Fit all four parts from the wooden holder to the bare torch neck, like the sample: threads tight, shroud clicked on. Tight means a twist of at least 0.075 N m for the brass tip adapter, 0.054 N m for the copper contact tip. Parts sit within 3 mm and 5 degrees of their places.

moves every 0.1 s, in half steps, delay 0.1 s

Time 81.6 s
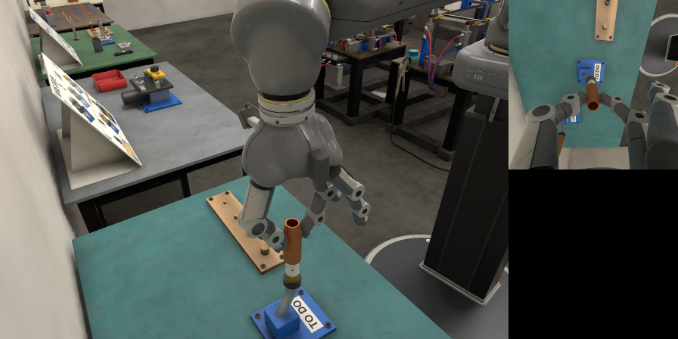C533 R507586343504600502585495552019t500477675i530599675m500519677r470594676e595507379

R499504502500476500500
R500502500498486499500
hold
hold
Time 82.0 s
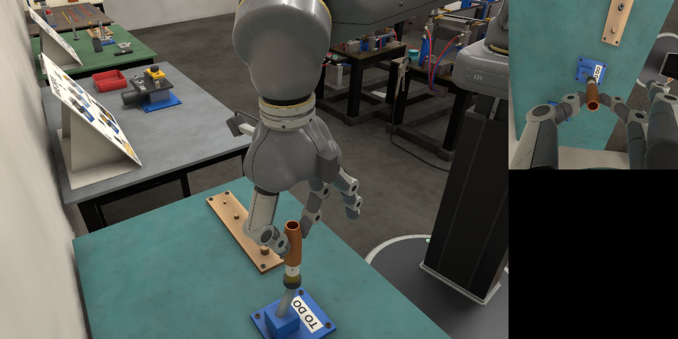C533 R507587343504600503575495566019t500477675i530599675m500519677r470594676e595506379

hold
R500510500500488500500
R500522500500476500500
R500526500500476500500
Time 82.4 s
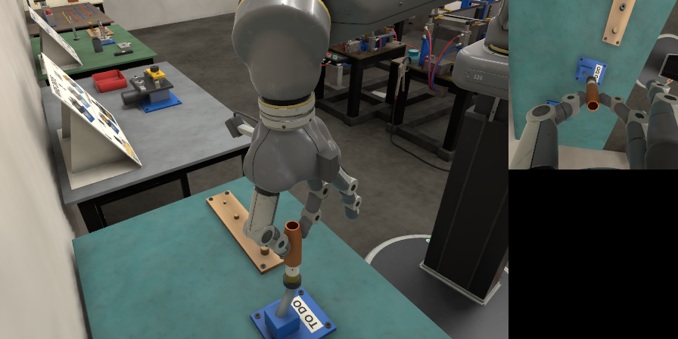C533 R507588343504600503572495569019t500477675i530599675m500519677r470594676e595506379

R500526500500478500500t500522490m500467485
R500524503499480502500
R502522501499486502500
R501518498500492500500
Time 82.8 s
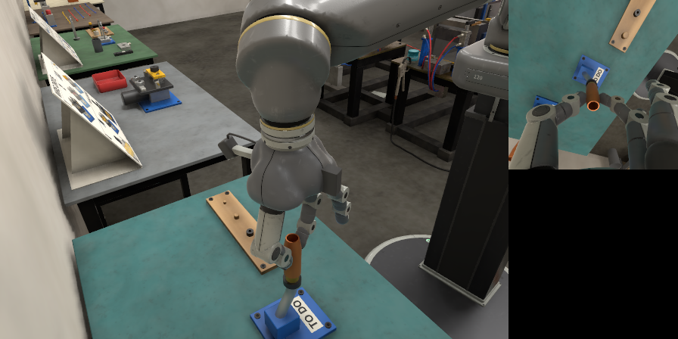C533 R507594343503600503559496581019t500477675i530599675m500519678r470594676e594507379

R500516500
R499514502
R500516500
R501518498
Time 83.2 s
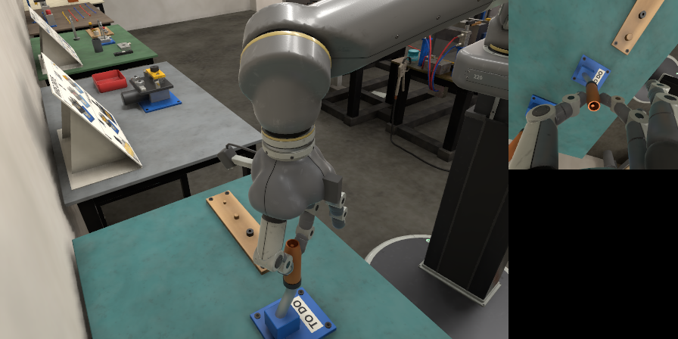C533 R507597343503600503556496583019t500478674i530599675m500519678r470594676e594508379

R500520500
R502520501
hold
Rt500520492m500465482
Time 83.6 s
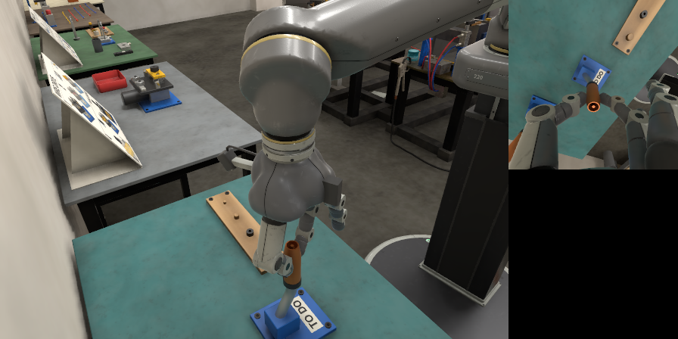C533 R507597343502600503556496583018t500478674i530599675m500519678r470594676e594509379

hold
R502516501
R502508501
R502498501
R502494501
R502492501
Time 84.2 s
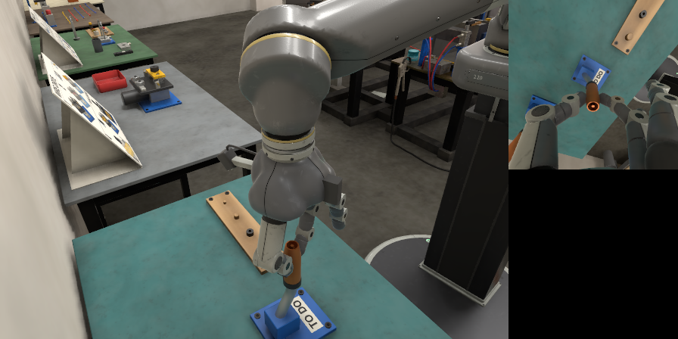C533 R507597343503600503556496583019t500477674i530599675m500519677r470594676e594509379

Rt500522491m500467483
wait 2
R500494500500498500500t500511496m500482493
R500494500500496500500t500499500m500499500
R502494501500496500500t500498500m500501500
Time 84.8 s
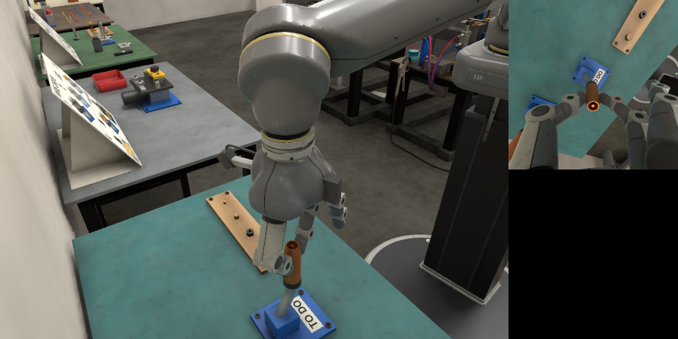C533 R507597343503600503555495583020t500476675i530599675m500519678r470594676e594508379

R502496501500496500500t500497500m500502499
R500498500500496500500t500497500m500503499
R500498500500496500500t500492500i500507496m500510500r500509496
R500486500t500483500i500514491m500518500r500519490
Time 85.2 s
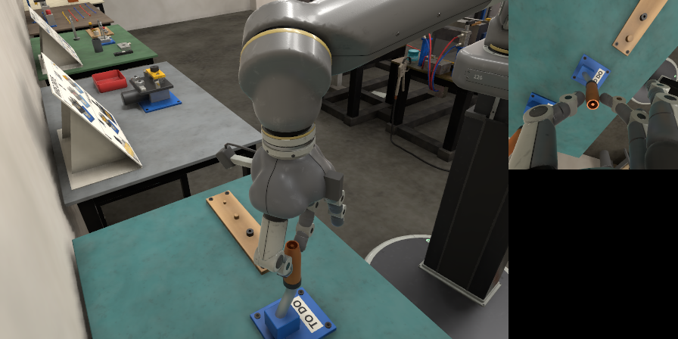C533 R507596343503600503553496585027t500472675i530599675m500523677r470594676e594508379

R502472501t500487501i500515491r500517490
R502454501500502500500i500514490m500510500r500518488
R502438501i500512490r500514490
R507424507499492502500t500498500i500509492
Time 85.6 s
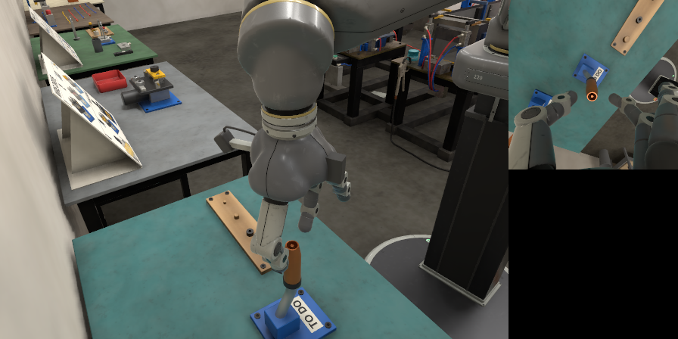C533 R507588343503600503553496585057t500459676i530616664m500539678r470617663e595505380

R516418516498480503500i500506495r500505496
R528428522496476502500
R534446528497476500500
R531474526497482500500e539456507
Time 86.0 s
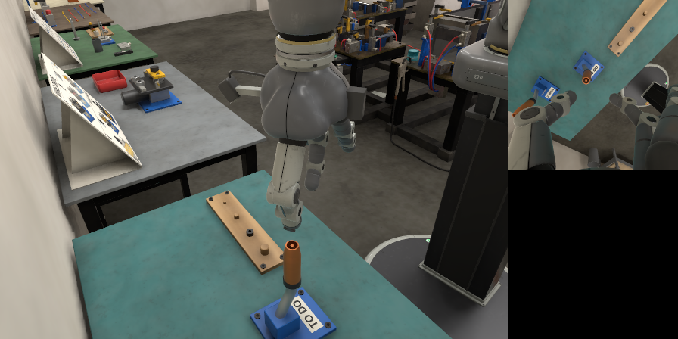C533 R511572347500600501540499592059t500457676i530624657m500540678r470624658e601492383

R523492519500488500500
R512500511
hold
hold
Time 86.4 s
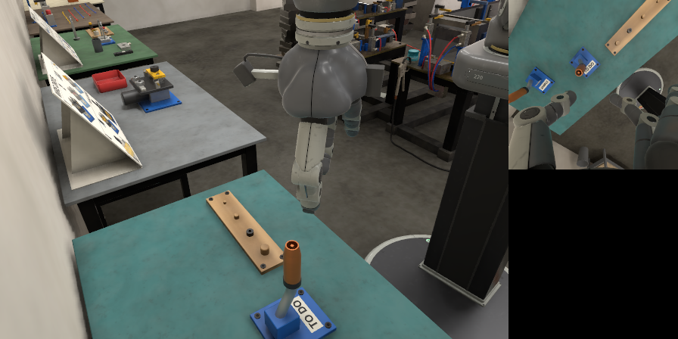C533 R516570351500600500533500594059t500457676i530624657m500540678r470624658e607485384

R500500500500500500500
hold
hold
hold
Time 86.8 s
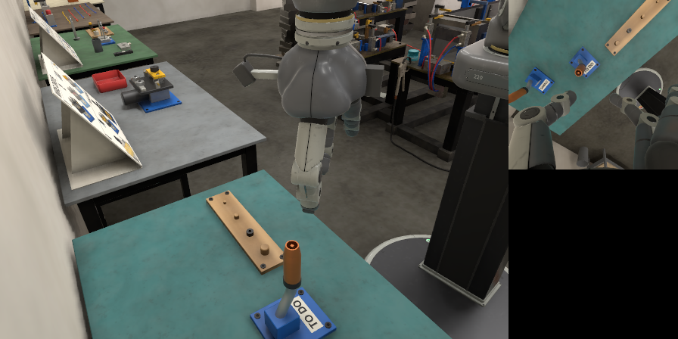C533 R516570351500600500533500594059t500457676i530624657m500540678r470624658e607485384

hold
hold
hold
hold
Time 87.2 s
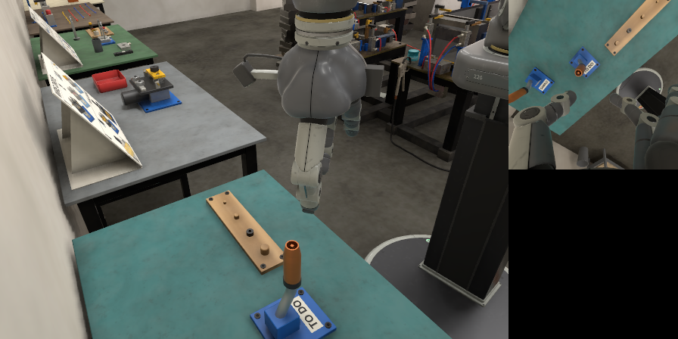C533 R515570351500600500533500594059t500457676i530624657m500540678r470624658e607485384

hold
hold
hold
hold
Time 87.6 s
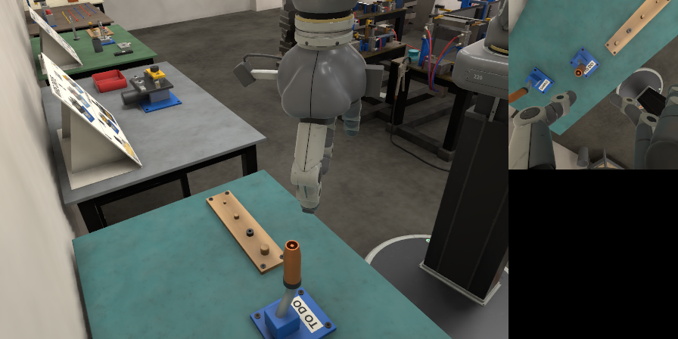C533 R515570351500600500533500594059t500457676i530624657m500540678r470624658e607485384

done
